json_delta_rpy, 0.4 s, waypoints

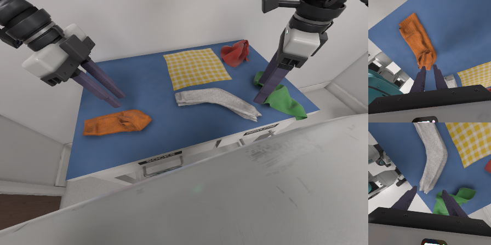R 336 -345 862, 0 1 -100, 71 -71 0, 84. L 437 81 862, -11 -32 -94, 93 -37 1, 25. Base. Head -19 58. Camera 135 -22 1137, 50 -17 -85, -32 -95 0

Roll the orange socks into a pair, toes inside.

{"right": {"position": {"x": 0.1, "y": 0.3, "z": 0.1}}, "left": {"position": {"x": 3.6, "y": 26.9, "z": -3.3}, "rotation": {"roll": -19.8, "pitch": 7.8, "yaw": 12.3}}, "base": {"forward": -0.1, "left": 0.0, "turn_left": 0.0}}
